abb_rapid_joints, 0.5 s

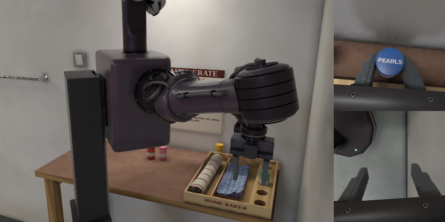R joints 142 73 -134 144 -84 14 107, 302 -269 241, -1 0 -100, 75 -66 -1, 66. L joints 75 21 -104 59 -66 -42 -1, 648 253 52, 42 48 -77, 76 -65 0, 37. Torso joints 829. Base. Camera -194 -948 672, 33 90 -28, 94 -35 0
T_ROB_R: MoveAbsJ [142.4,73.4,-133.9,143.8,-83.6,13.8,106.8], vmax, fine, tool0;
T_ROB_R: g_MoveTo 65.6;
T_ROB_L: MoveAbsJ [75.5,20.6,-104.2,59.5,-65.7,-42.1,-1.0], vmax, fine, tool0;
T_ROB_L: g_MoveTo 37.3;
Set_torso [829.4];
Set_base [0.0,0.0,0.0];

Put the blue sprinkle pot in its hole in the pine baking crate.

T_ROB_R: MoveAbsJ [142.4,73.5,-133.9,143.9,-83.7,13.7,106.8], vmax, fine, tool0;
T_ROB_L: MoveAbsJ [79.0,23.2,-101.6,65.4,-71.9,-42.6,1.3], vmax, fine, tool0;
T_ROB_L: g_MoveTo 34.5;
Set_base [-0.1,0.0,0.0];
